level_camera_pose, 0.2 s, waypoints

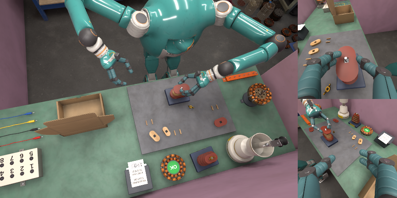R -41 801 396, 65 65 -40, -44 -11 -89, 59, tips 0 -39 145, 12 37 147, -12 38 146. L 253 924 406, -78 59 -18, -12 14 98, 40, tips 0 30 146, 12 -22 145, -12 -33 147. Base. Camera 1062, 8 94 34, 100 -8 0
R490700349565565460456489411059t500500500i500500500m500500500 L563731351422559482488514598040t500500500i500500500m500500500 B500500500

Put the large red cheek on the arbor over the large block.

R490700349565565460456489411060t500499500 L563732351423560481487515598026t500493498m500511498
